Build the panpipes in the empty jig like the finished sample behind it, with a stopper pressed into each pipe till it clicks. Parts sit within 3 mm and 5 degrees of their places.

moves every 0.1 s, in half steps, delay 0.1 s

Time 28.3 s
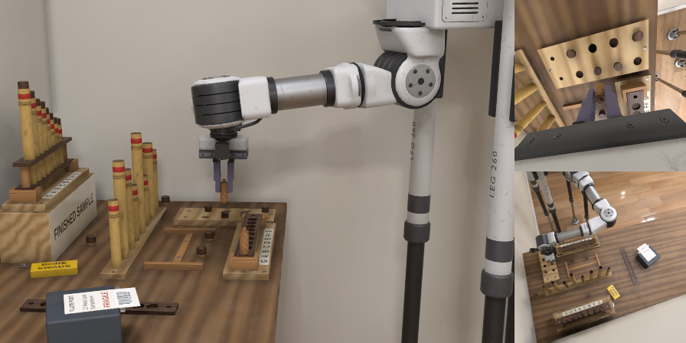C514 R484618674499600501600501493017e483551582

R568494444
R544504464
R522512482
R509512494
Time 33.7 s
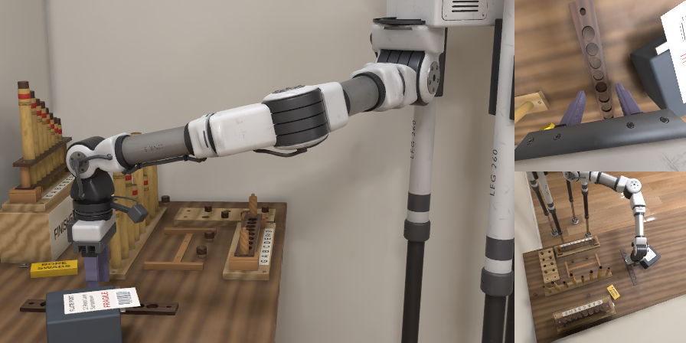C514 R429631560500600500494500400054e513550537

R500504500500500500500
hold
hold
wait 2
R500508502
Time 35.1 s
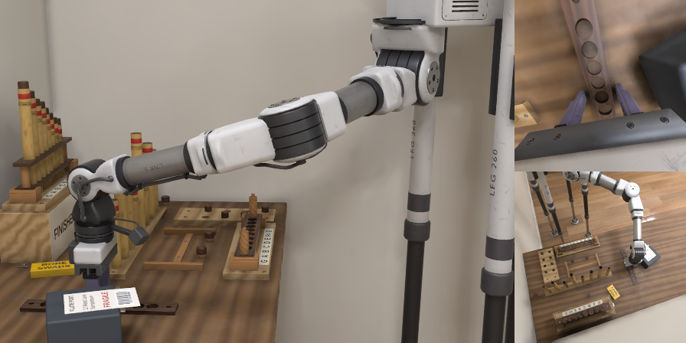C514 R429640560500600500494500400054e512555538

hold
hold
hold
hold
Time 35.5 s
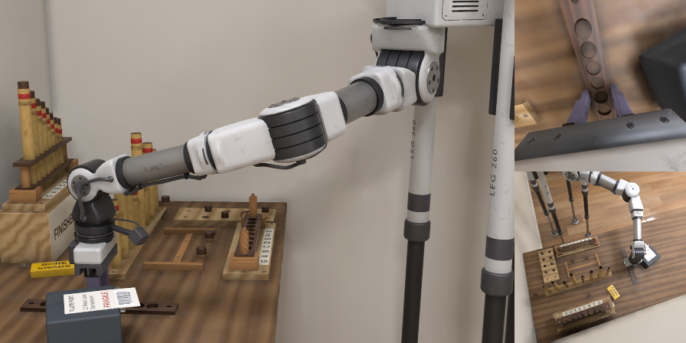C514 R429640560501600500494500400037e512555538

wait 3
R500488500
R504474503500498500500
R515468515500496500500
R532466535500490500500
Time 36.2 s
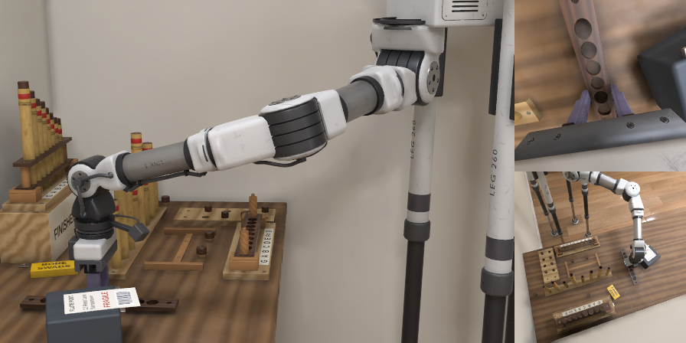C514 R430637561500600500495500400037e513553537

R547468552500472500500e529484477
R559468566500454500500
R567472574502444498500
R571472579502440498500
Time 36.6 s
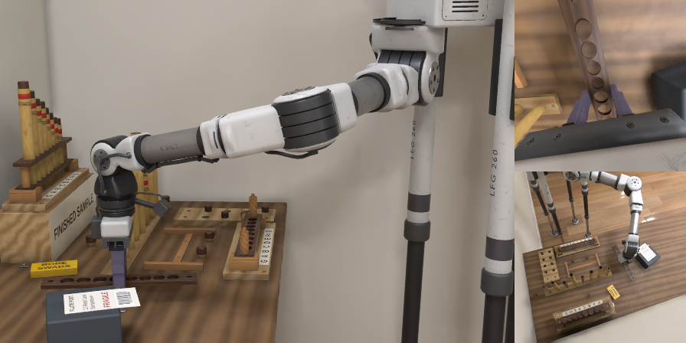C514 R441630573500600500520500402037e519549533

R574472581500444498500
R576472582500450498500
R574472581500452500500
R574472583502452500500
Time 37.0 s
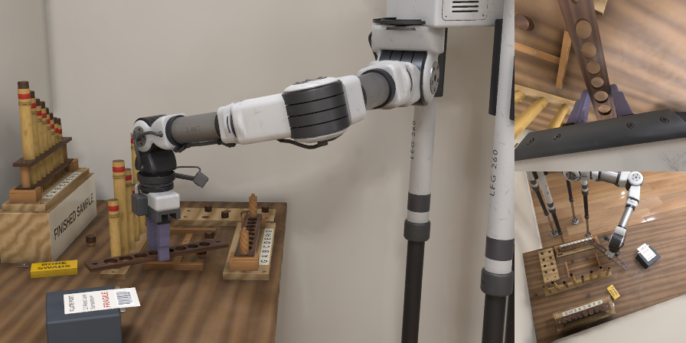C514 R457624591500600500557500418037e521545531

R574472583502452498500
R574472583500452498500e484500509
R574474583500452498500
R574474581502450498500
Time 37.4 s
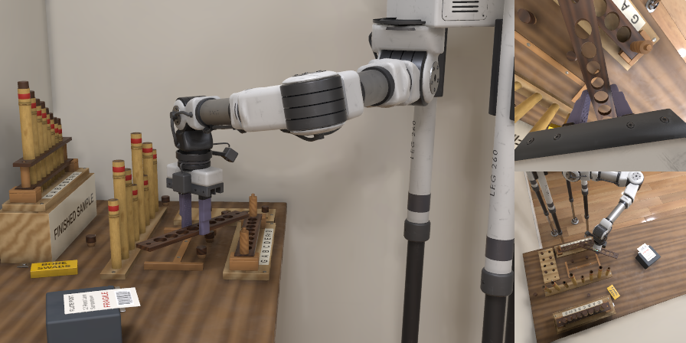C514 R473617609500600500582500443037e518544533

R572472581502440498500
R571476579500434498500
R564482571500450500500
R554488557500472500500
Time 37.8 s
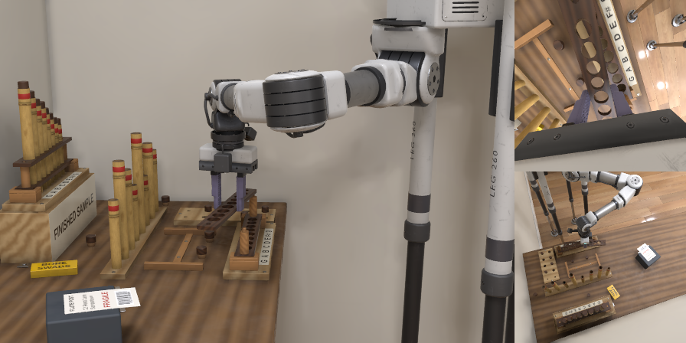C514 R488612626500600500599500483037e509544540

R534498537502484498500
R515508519502490498500
R505510507
hold
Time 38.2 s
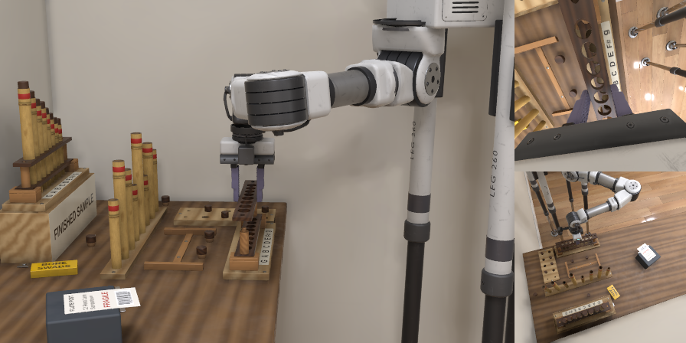C514 R494612633501600501600499494037e506545543

hold
hold
hold
R500510500
R500518498
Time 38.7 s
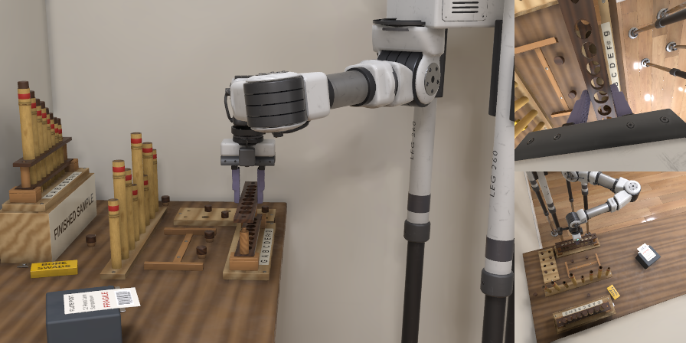C514 R494612633501600501600500494037e506545543

R500518498
R498516500
R498514500
R500512500
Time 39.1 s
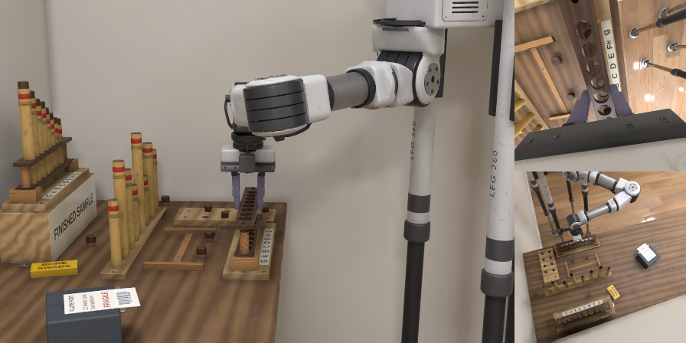C514 R494616633501600501600499494037e506547543

hold
hold
hold
hold
R500502500
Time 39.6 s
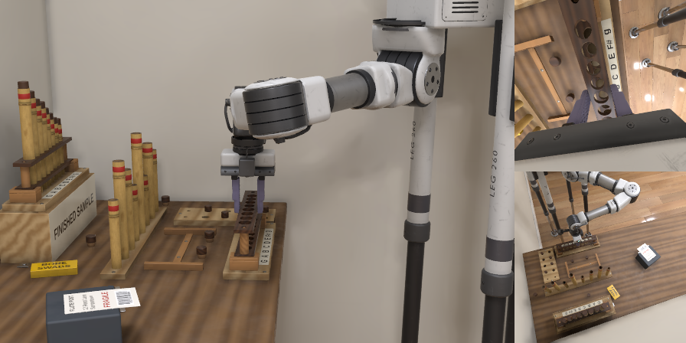C514 R494618633501600501600499494037e506547543

R500504500500500500513
R500504500
hold
hold
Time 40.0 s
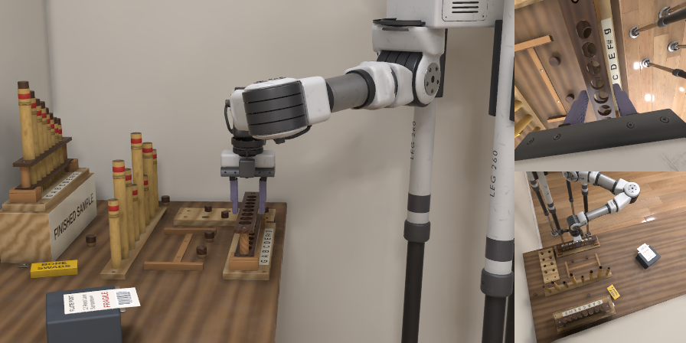C514 R494618633501600501600500494050e506548543

R500498500
R500486500e502500498
R498468502500500500488e500492500
R487444506
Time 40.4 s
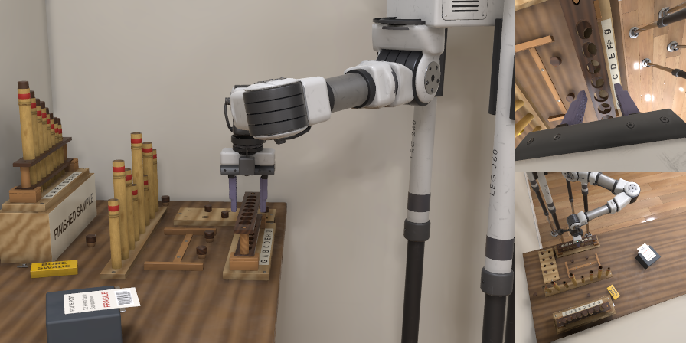C514 R494615633500600501600500494050e506547543

R471428511
R447424522
R427432533
R413442538
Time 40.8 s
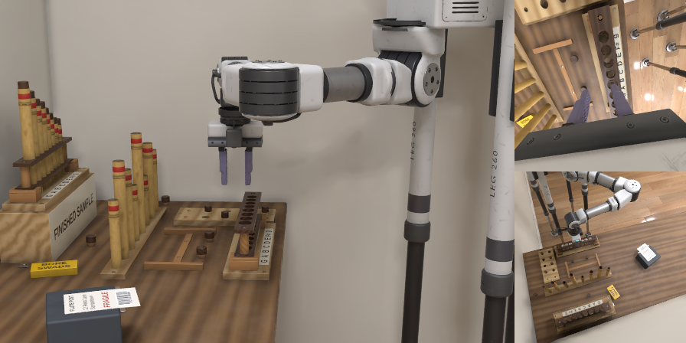C514 R483599637501600501600499494038e501539548

R409448538
R407450539
R407450539
R407450539
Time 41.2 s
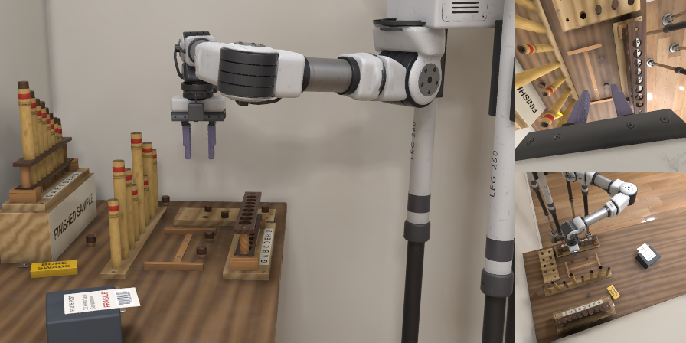C514 R463588645501600501600499494038e493533560

R407452537
R407450539
R409452540
R418460535
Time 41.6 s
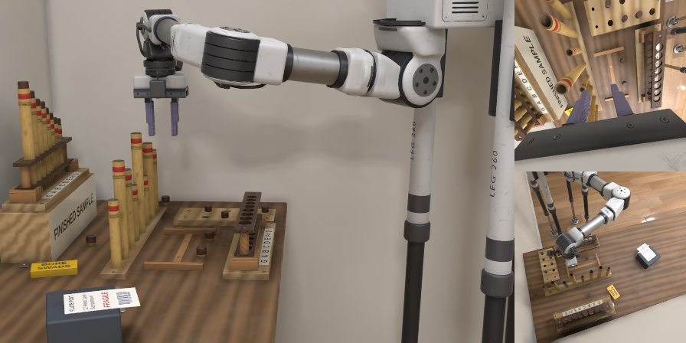C514 R443578654501600501600499494038e486528575

R432472528
R454490516
R478506508
R491508502
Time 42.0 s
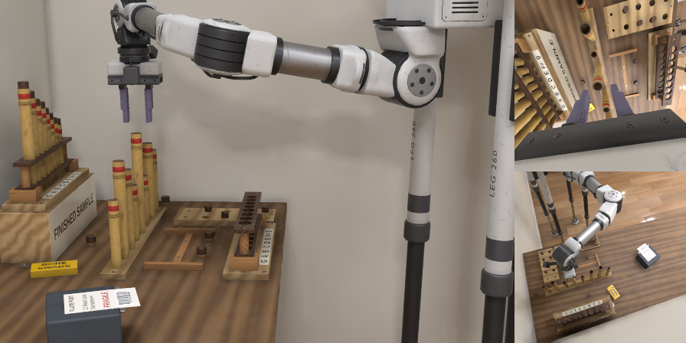C514 R432575658501600501600499494038e483527584

hold
hold
hold
hold
Re507476497
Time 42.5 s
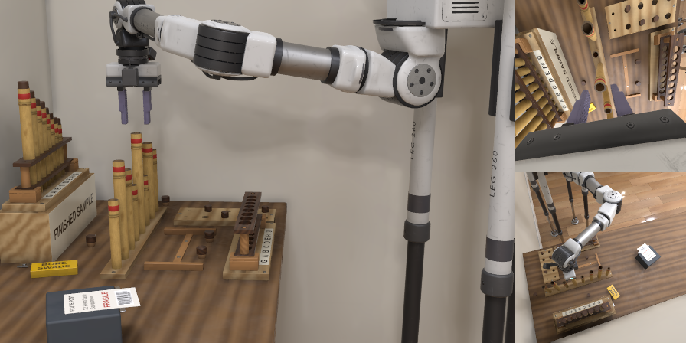C514 R432575658501600501600499494038e483527585

Re510456500
Re512452502
hold
hold
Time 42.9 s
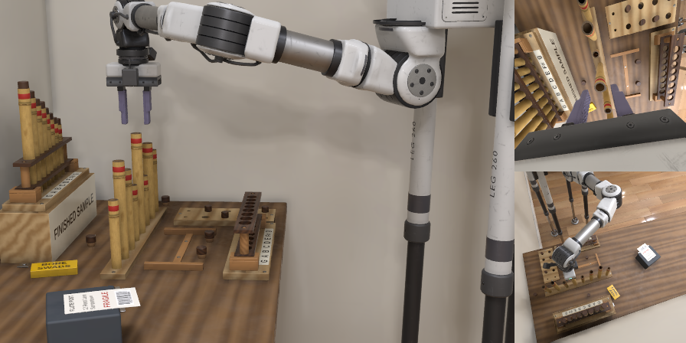C514 R432575658501600500600499494038e485519585

hold
R500512500
R498524500
R498538500
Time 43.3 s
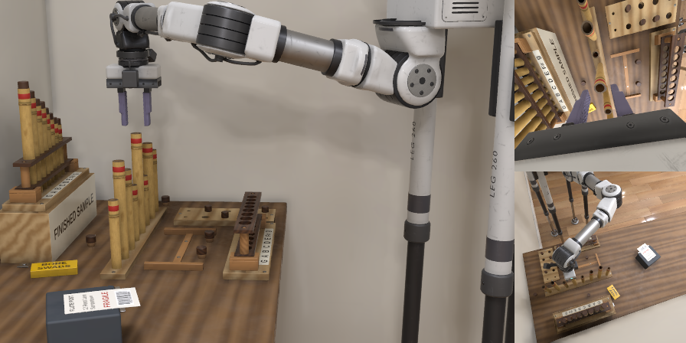C514 R432577658501600501600499494038e485520585

R498544498
R500540498
R500530500
R500516500
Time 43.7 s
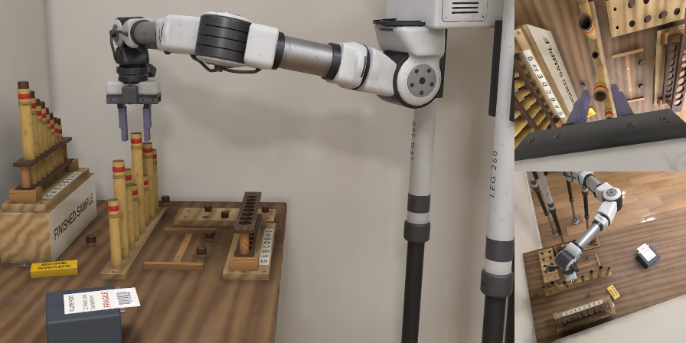C514 R432586658501600500600499494038e484524584

hold
hold
R500500500500500500481
hold
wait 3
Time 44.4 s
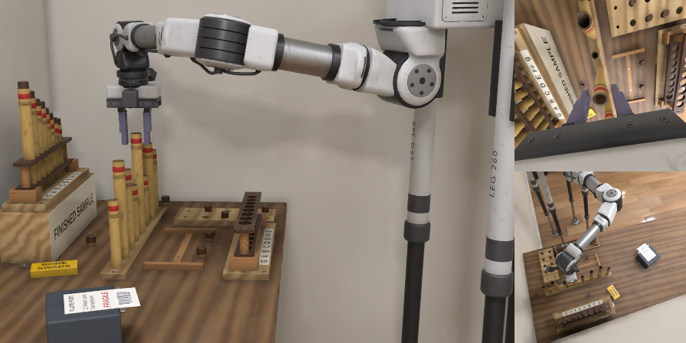C514 R432586658501600500600499494025e484525584

hold
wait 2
R500484500
R500468500
R502456500
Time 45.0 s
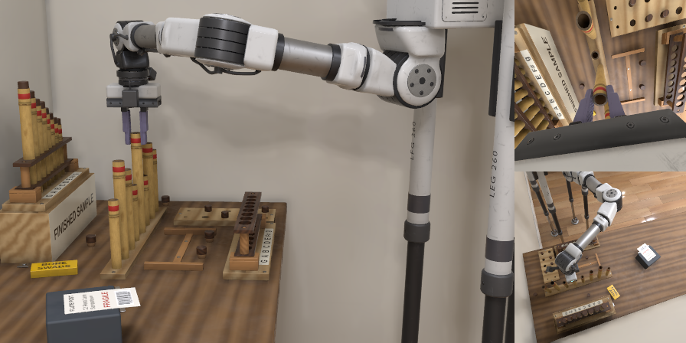C514 R432584658501600501600499494023e484523584

R505450497
R521454484
R541462467
R563468449e535466431
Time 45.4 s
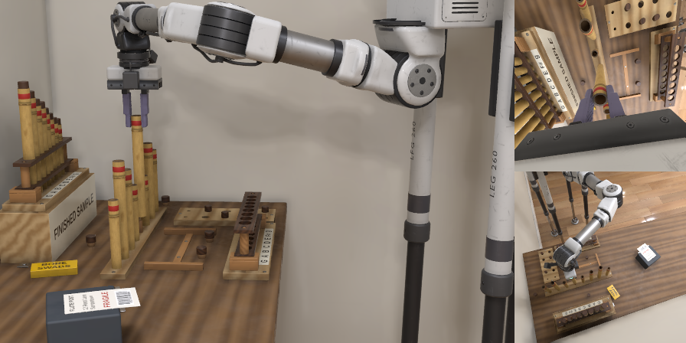C514 R435575655500600500600500494023e487518580

R579474436
R586476431
R586478431
R586480431e551512414
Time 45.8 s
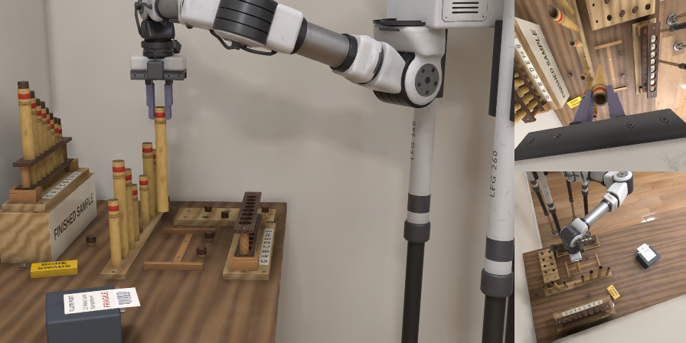C514 R452569642500600501600500494023e499511561

R587478429e553524416
R587478429e564508423
R587478429
R587478429
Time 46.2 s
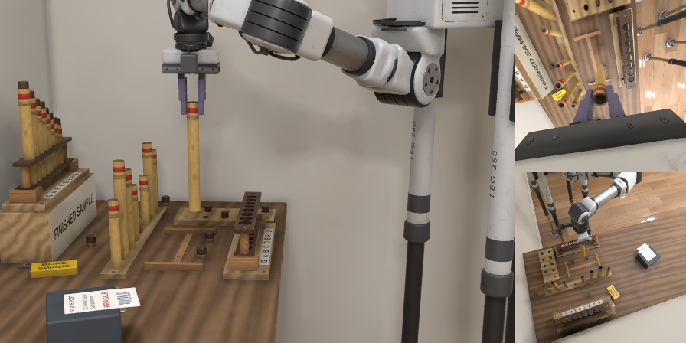C514 R471564627500600501600500494023e512513544

R586480431
R579486438
R567492448
R543502465e552502471
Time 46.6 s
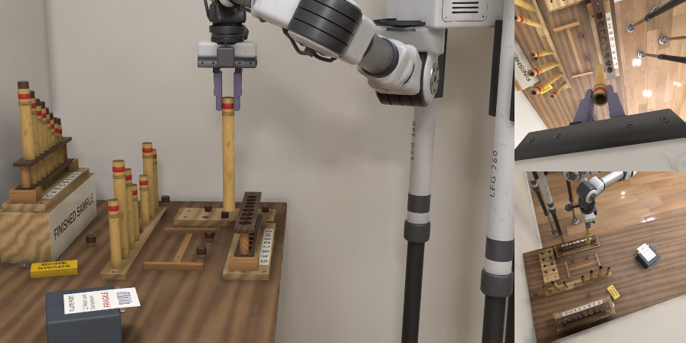C514 R488560613500600501600500494023e530515531

R519510483e533492486
R505510493
hold
hold
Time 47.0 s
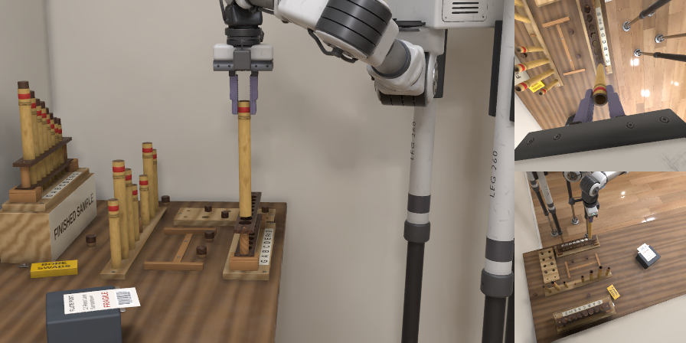C514 R493562609501600501600499494023e534514530

hold
hold
R498508500
R498514500
R498516500
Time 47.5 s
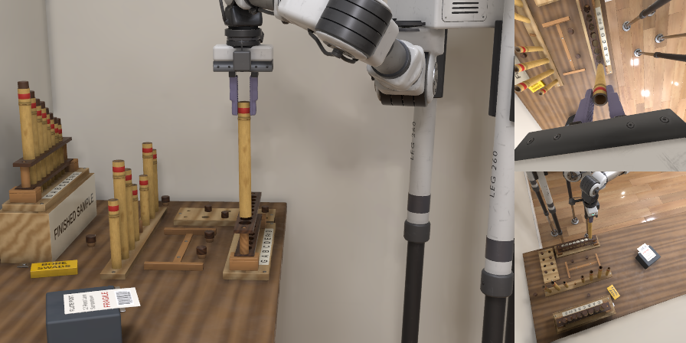C514 R493563609501600501600499494023e534514530

R498516500
R498514500
R500510500
R500506500
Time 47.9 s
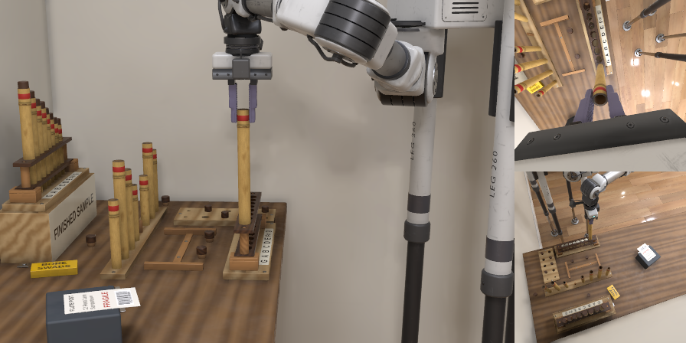C514 R492566609501600501600499494023e533516529

hold
hold
hold
R500510500
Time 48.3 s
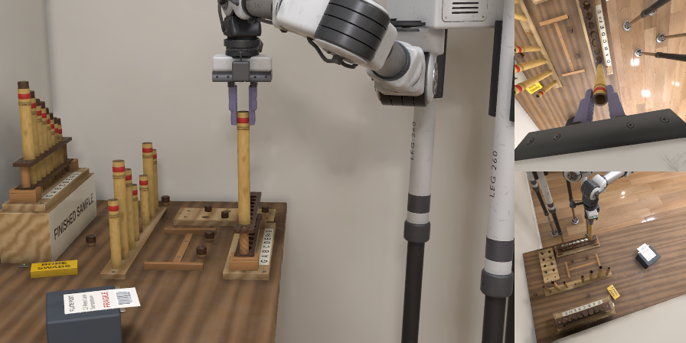C514 R492566609501600501600499494023e533516529

R502522500
R502540500
R502550500
R502546500
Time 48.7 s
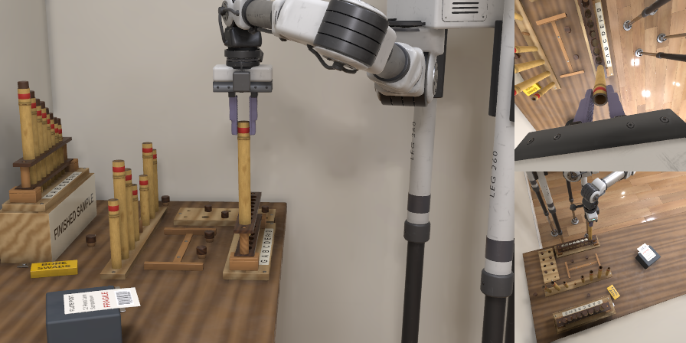C514 R493574609501600501600499494023e533519528

R500538500
R500536500
R500534500
R500530500
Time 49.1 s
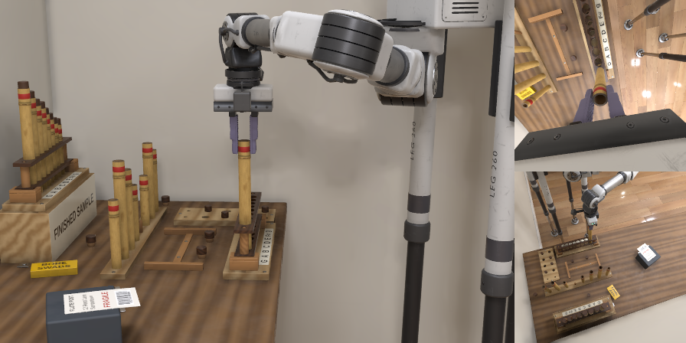C514 R493582609501600501600499494023e532523528

R500524498
R500512500
R500504500
hold
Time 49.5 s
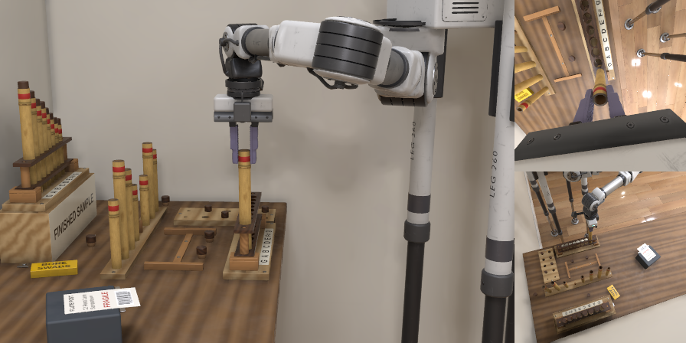C514 R493585609501600501600499494023e532524528

hold
R498502500500500500514
hold
hold
R500502500
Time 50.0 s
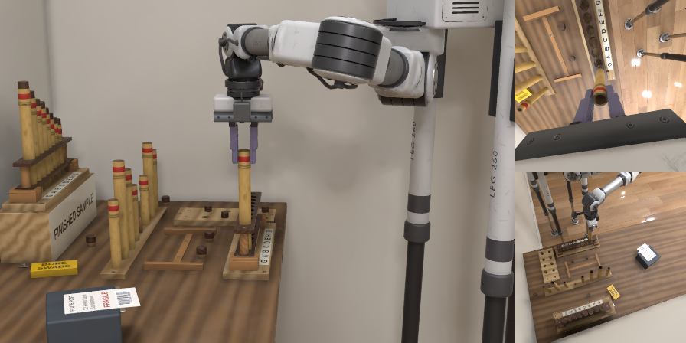C514 R493586609501600501600499494036e531524528

hold
hold
R500492500
R500480500
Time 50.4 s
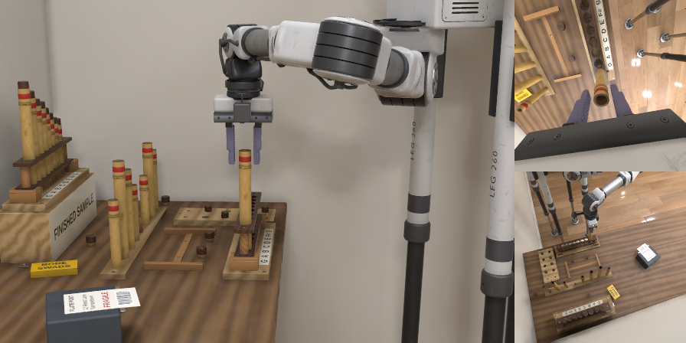C514 R493585609501600501600499494037e532524528

R500466500
R498456500
R485458501
R460472505
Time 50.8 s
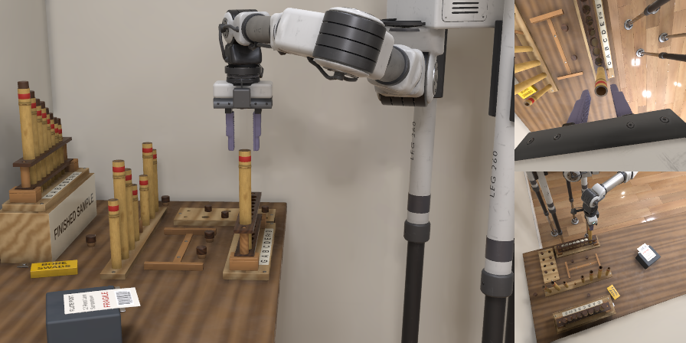C514 R491577609501600501600500494037e532520529

R433486510
R410498511
R398504513
R393506514
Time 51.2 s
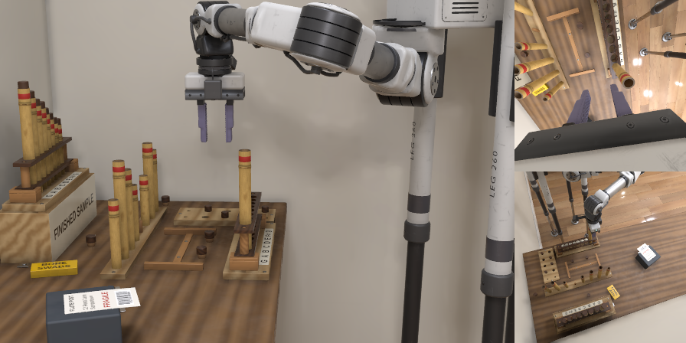C514 R473575611501600501600499494037e521520535

R393506514
R393506514
R393508514
R394508512
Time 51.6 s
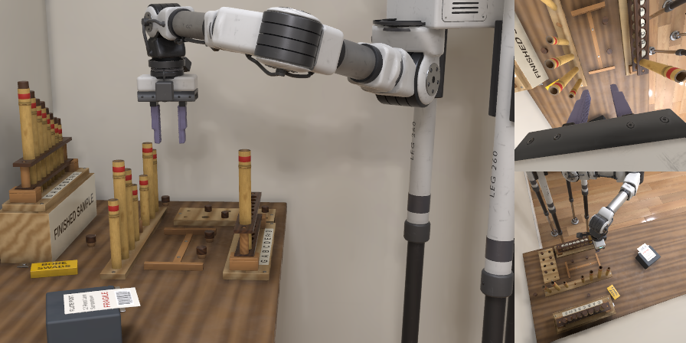C514 R450577614502600501600499494037e507522545

R398508511
R408512511
R433516510
R462518505
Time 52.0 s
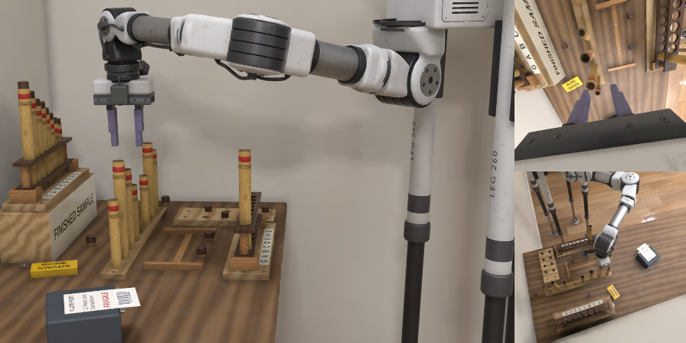C514 R431579617502600501600498494037e497524556

R484514501
hold
R500502500
hold
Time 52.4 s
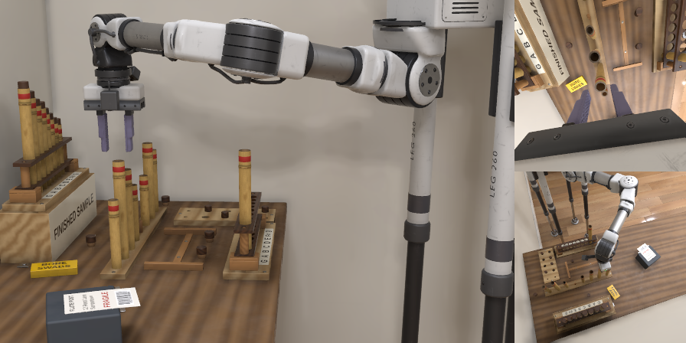C514 R429581617501600501600499494037e496525557

hold
R500512500
R500524500
R500536500
R500544498
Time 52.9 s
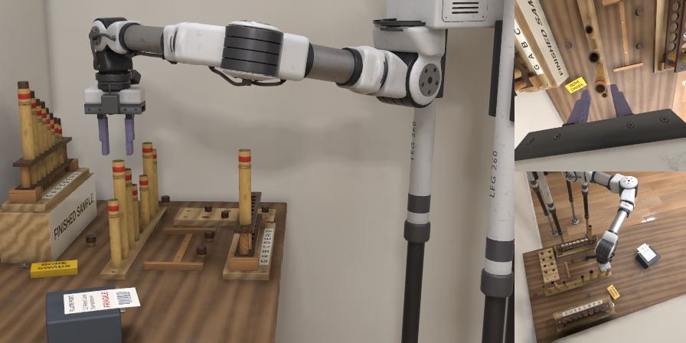C514 R429585617501600501600499494037e496528557

R500540498
R500530500
hold
R502504500
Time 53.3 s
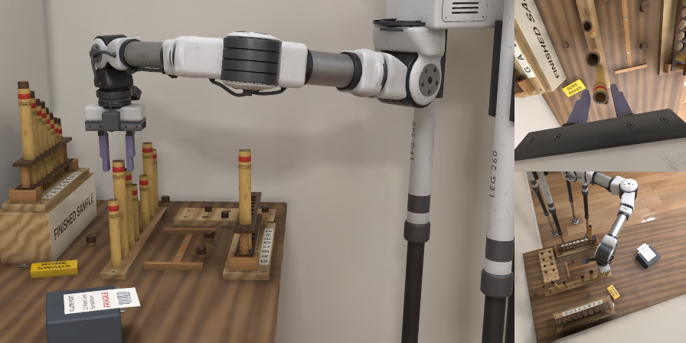C514 R429592617501600501600499494037e496531556

hold
R500500500500500500483
hold
hold
hold
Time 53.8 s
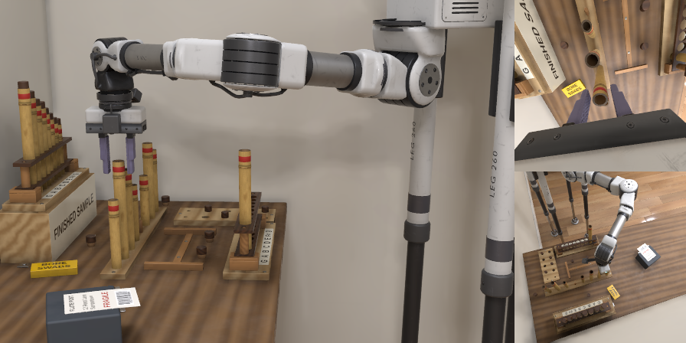C514 R430592617501600501600499494037e496531556

hold
hold
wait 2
R500486500
R500470500
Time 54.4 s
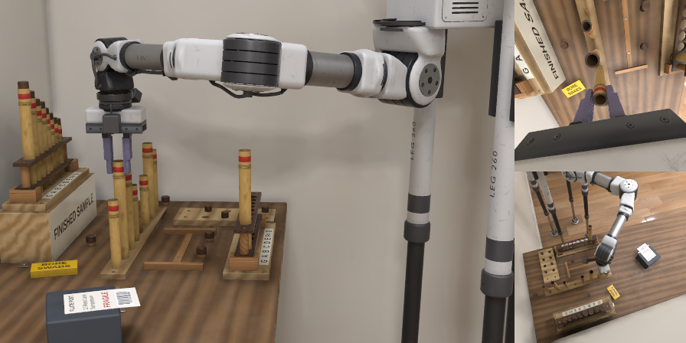C514 R430592617501600501600499494023e496530556

R500456500
R504450501
R526452501
R551460500
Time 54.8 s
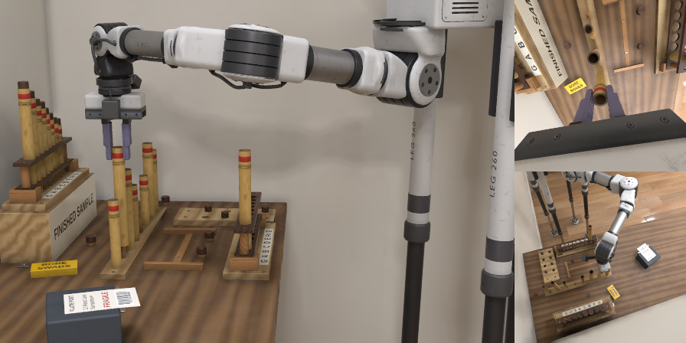C514 R430583617501600501600499494023e498525555

R577466500
R598470500
R608472500500500500500
R608474500
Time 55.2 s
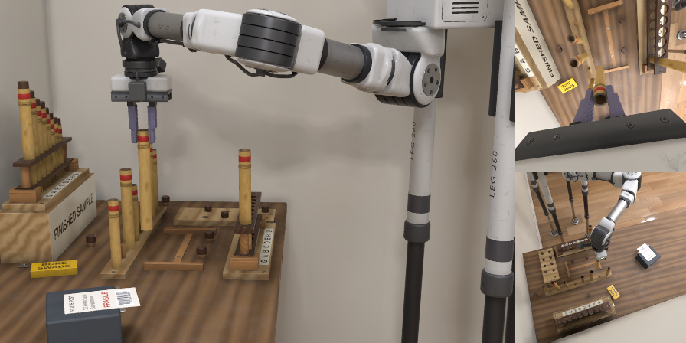C514 R448575617500600500600500494023e507520546

R608476500
R607476502
R609474503
R607476502
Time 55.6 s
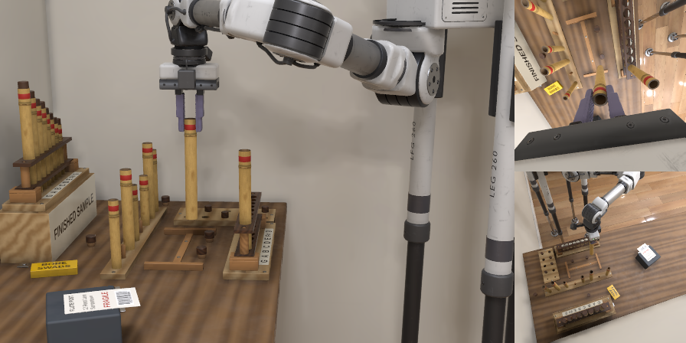C514 R472570617500600500600500494023e518515538

R598482500
R582488499
R553500502
R524510503
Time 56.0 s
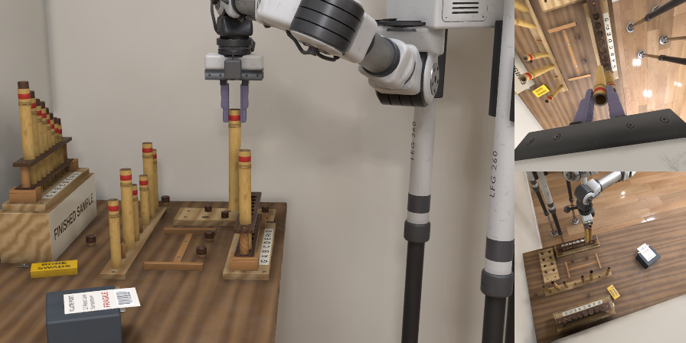C514 R491566617499600500600501494023e526513534

R508510501
hold
hold
R500500500
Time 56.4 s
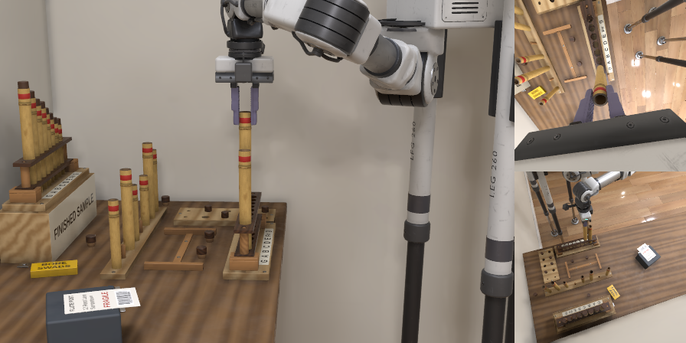C514 R493568617500600501600500494023e527513534

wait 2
R500506498
R501512494
R501516494
R501514496
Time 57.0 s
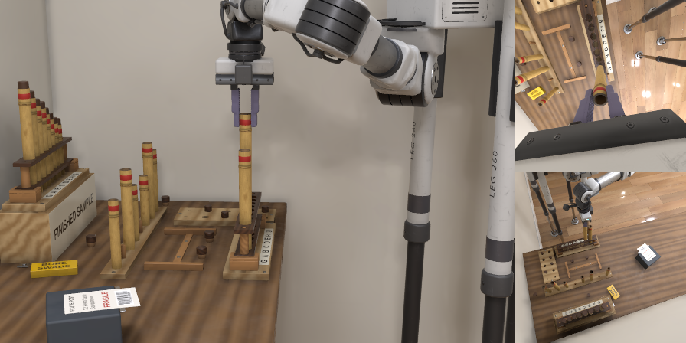C514 R493570617500600501600500494023e527515533

R500512498
R500510498
R500506500
hold
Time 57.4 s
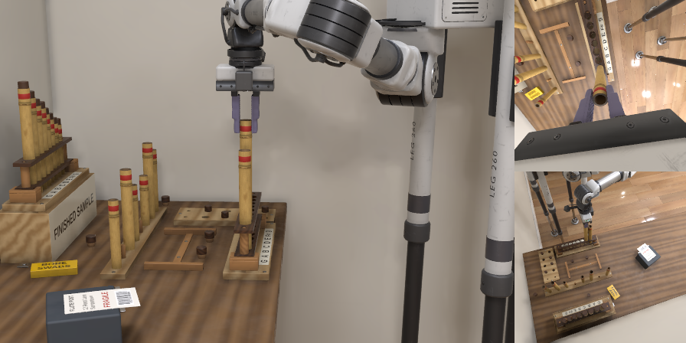C514 R493572616500600501600500494023e527516533

hold
hold
R500512500
R500524500
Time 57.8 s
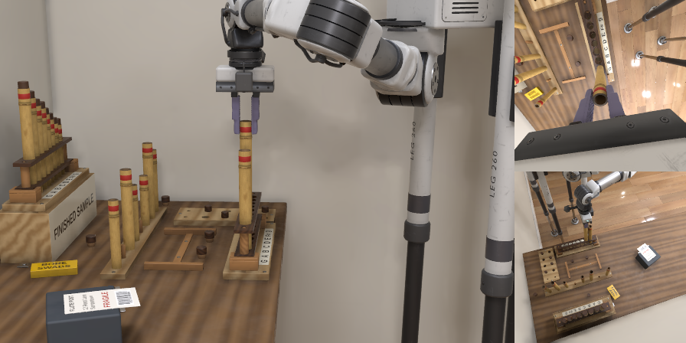C514 R493573616500600501600500494023e527516533

R500540500
R500550500
R500546500
R502538500
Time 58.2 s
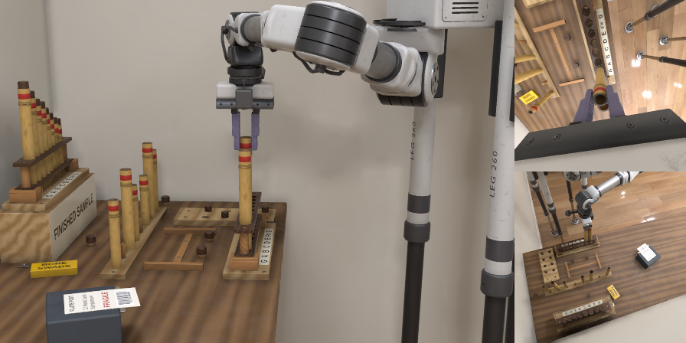C514 R493583616500600501600500494023e525520532

R500534500
R498534500
R500530498
R500524500
